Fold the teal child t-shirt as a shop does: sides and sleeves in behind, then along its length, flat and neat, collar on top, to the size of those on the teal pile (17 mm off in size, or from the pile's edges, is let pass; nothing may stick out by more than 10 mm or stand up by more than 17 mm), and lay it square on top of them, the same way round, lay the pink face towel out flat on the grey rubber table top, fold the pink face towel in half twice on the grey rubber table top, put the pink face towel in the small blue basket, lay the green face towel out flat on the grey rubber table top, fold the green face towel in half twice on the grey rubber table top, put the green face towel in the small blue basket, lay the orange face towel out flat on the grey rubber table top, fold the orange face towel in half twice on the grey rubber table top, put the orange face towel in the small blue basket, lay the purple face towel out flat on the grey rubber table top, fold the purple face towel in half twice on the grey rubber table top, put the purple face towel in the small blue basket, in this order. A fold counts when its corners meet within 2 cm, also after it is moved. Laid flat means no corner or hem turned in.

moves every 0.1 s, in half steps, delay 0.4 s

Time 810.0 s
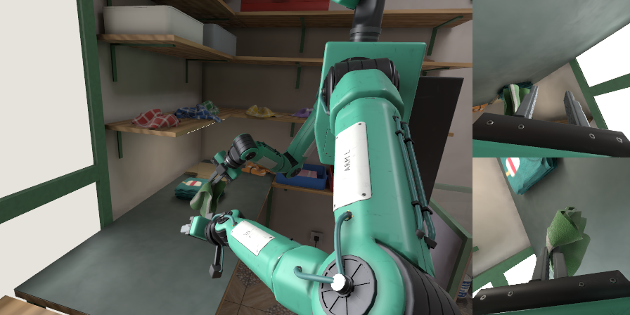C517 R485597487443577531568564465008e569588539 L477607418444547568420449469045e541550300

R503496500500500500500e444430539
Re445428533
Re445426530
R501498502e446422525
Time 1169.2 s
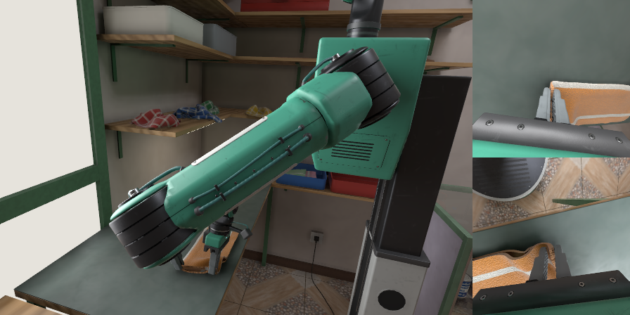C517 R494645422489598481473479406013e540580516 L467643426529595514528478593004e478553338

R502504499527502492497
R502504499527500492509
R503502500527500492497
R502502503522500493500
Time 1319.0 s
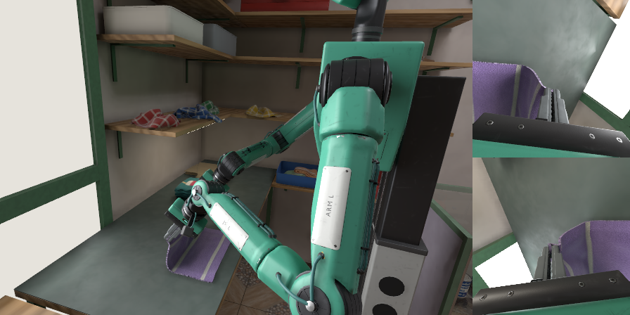C517 R473618486439579507575561475004e560568559 L458617426443579522421440512002e548590342

R532528495507502522500e530524489 L534528491504498525500
R536532495503502513500e528522491 L538532491501498514500
R541536494502502509500e528520491 L540534489501498507500
R542536492 L544534488501498504500
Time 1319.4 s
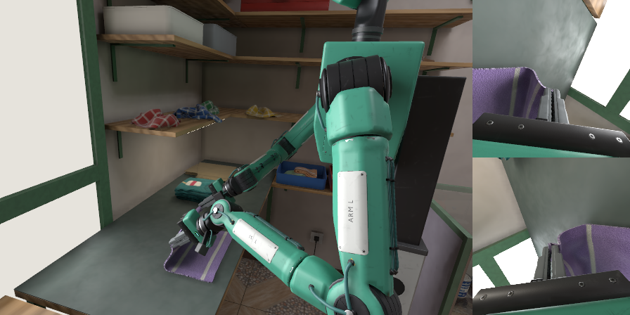C517 R477623485420559513556580477004e569575557 L462622425423559525440420505002e564591341

R545534493 L546534487
R547532492 L547532486
R547530492 L547528486
R545526493 L547526486
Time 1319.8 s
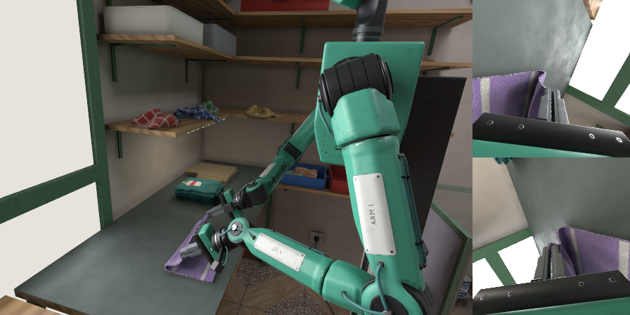C517 R484629484415551515548585479004e576580555 L469628424418551525448415504002e580591344

R538520493 L538520491
R526514498 L527512492
R513508500 L514504495
hold
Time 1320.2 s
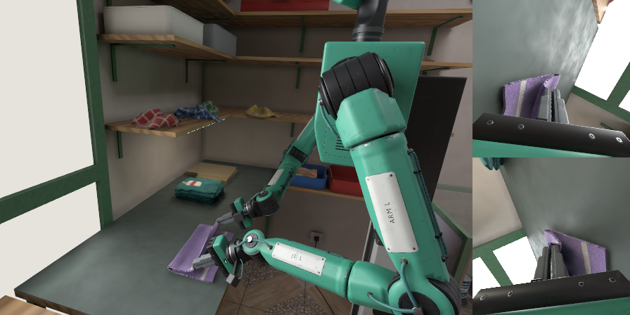C517 R494636481415550515547586479004e582583553 L479635421417550525449414503002e593588346

hold
R501500502501500502500 L503502498
R507504499 L509504495e515498509
R512506499503502500500 L515506493e521496511
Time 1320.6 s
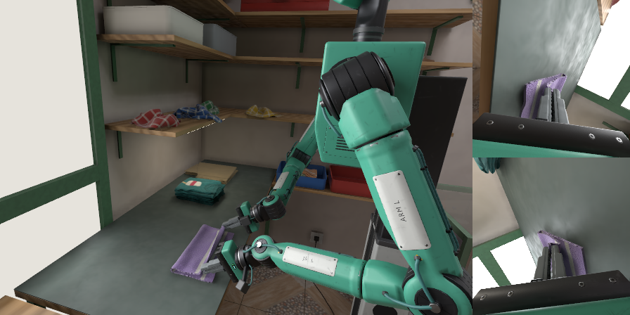C517 R500639480415551515547586479004e586585552 L485639419417550525449414503002e600586347

R514508499503502500500 L518506494
R514510499e500502497 L518508494
R514510499 L518508494
R512506499 L514506495
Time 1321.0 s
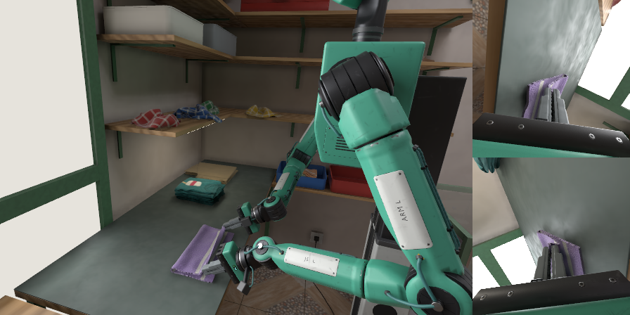C517 R501640479415550515547586479004e586585552 L486640419417550525449414503002e601586348

R507504499 L509504495
R503502500
hold
hold
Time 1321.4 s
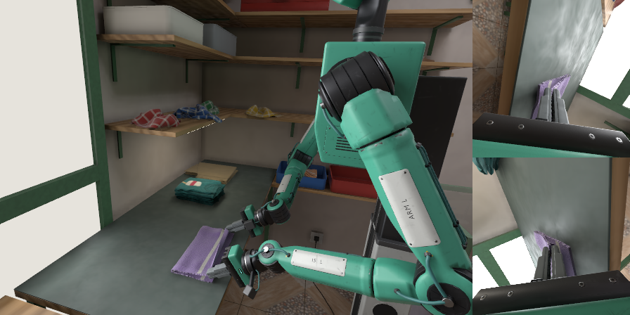C517 R504642479414549515546586480004e587586551 L490641418417550525449414503002e606585350

L502498499
hold
R501494502 L503496498
R506490501 L506496498501500502500
R510492500 L508496497
R514496499 L510496497
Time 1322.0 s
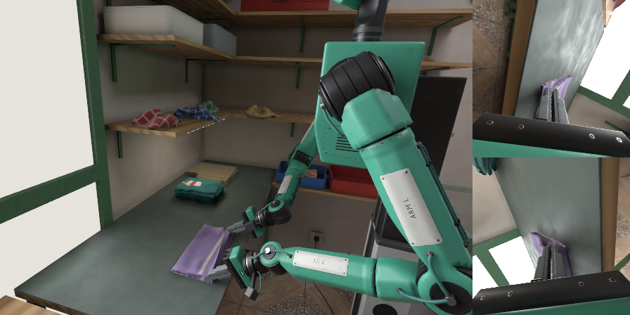C517 R505643478415550515546586480004e588586551 L491642418417550525449414503002e607584350

R518500496 L512498496
R518504496 L511500494
R513506497 L509500495
R507506499 L508500497
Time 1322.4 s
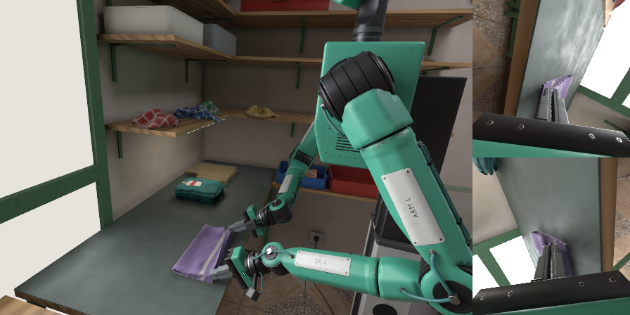C517 R506642478415550515546586480004e589586551 L492642417417550526449414503002e609584350

R504502499
hold
hold
hold
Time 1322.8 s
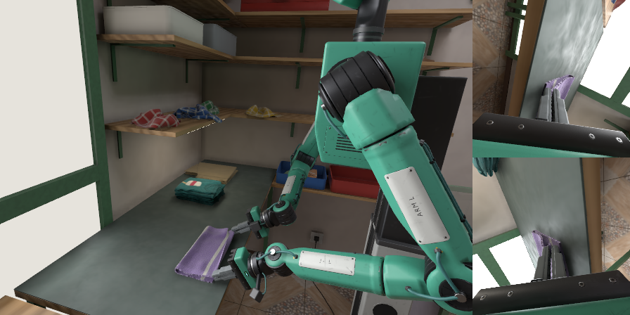C517 R509643477415550516546586480004e591587550 L494642417417549526449414503002e611583351

R496498501 L498500501
R490498503 L494500502
R485498504 L492500503
R482498504 L491500505
R482500504499498498500 L491500505499500496500
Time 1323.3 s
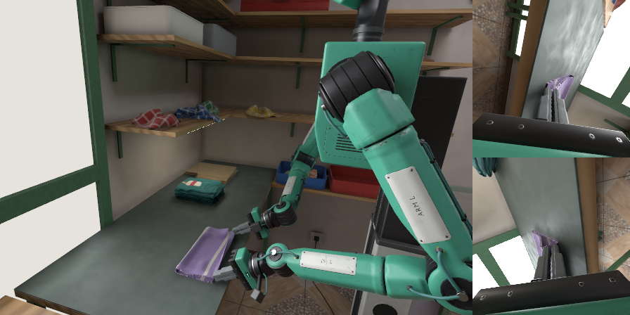C517 R510643477415550516546586479004e591587550 L495642416417550526449414503002e612582351

R484500505499498496500 L492500503
R488498504499500496500 L494500502499500496500
R493498501e487494503 L497500502499500496500
R497498500e490496503
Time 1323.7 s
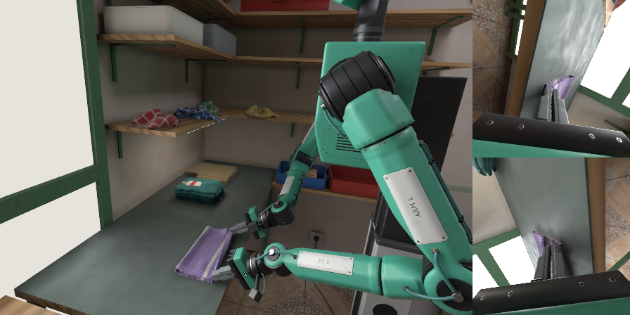C517 R507643477415550516546586480004e589587550 L493642417417549525450414503002e610583352

Re497498502
hold
hold
hold
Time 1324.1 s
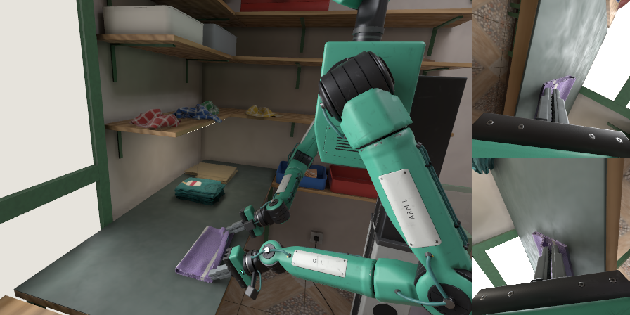C517 R504643478416552515549585479004e587586551 L491643418419553525446416503002e605584348

hold
L500498500
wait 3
R506496498 L504498499
R510494497499500498500 L509498498
R514494495 L510496497
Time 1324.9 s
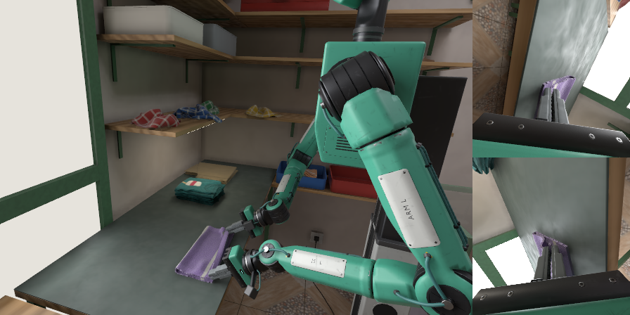C517 R504643478416552515549585479004e586586551 L491643418419553525446416503002e604584348

R518494494 L515496496
R521494491 L515498496
R522494493 L512500496
R521500494 L510500497
R518504494 L510500497
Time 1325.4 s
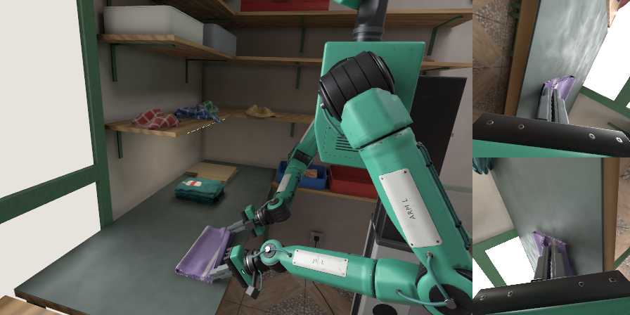C517 R505642477416553514550584479004e587586551 L492642418419553525446416503002e606584348

R514504495 L508500497
R510504497 L506500498
hold
R504500499
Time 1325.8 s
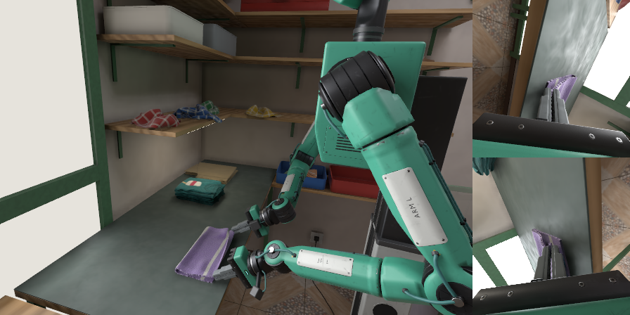C517 R509642476416553514550584479004e590587551 L495642417419553525446416504002e608583348

hold
hold
hold
R504496499502498499511
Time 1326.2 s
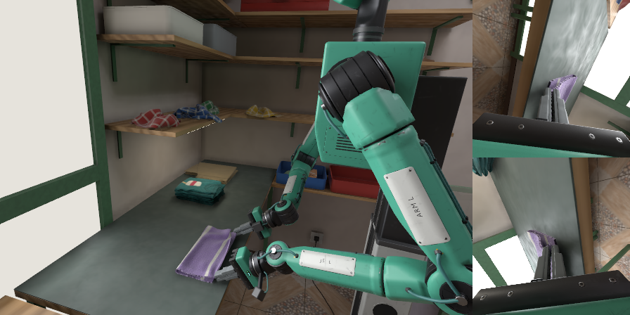C517 R511643475416553514549584479004e591587550 L496643417419553525446416504002e610582348

R509494498502498499515
R515494496
R522494496500500500504
R526492495
R526490495
